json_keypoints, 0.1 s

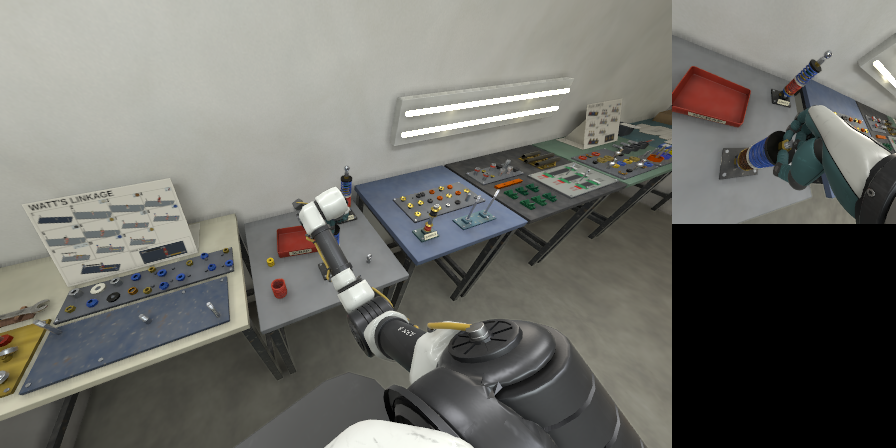R 556 -343 244, -1 0 -100, 78 -62 -1, 5, tips 17 32 106, 18 60 107, 6 43 71, -10 40 63, -21 39 57. Base. Head -32 43. Camera 63 -48 807, 62 -39 -68, -53 -85 0
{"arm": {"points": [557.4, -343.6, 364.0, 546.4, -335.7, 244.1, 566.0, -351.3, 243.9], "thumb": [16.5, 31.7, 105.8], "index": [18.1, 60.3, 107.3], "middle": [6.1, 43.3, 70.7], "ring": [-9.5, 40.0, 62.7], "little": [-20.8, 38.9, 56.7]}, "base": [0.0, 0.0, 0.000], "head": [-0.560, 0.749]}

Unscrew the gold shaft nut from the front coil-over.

{"arm": {"points": [557.5, -344.1, 365.2, 547.8, -341.9, 245.2, 567.5, -345.5, 245.2], "thumb": [18.6, 41.5, 101.6], "index": [19.9, 50.4, 101.9], "middle": [6.1, 43.3, 68.3], "ring": [-9.5, 40.0, 60.3], "little": [-19.9, 39.9, 54.2]}, "base": [0.0, 0.1, 0.000], "head": [-0.558, 0.749]}
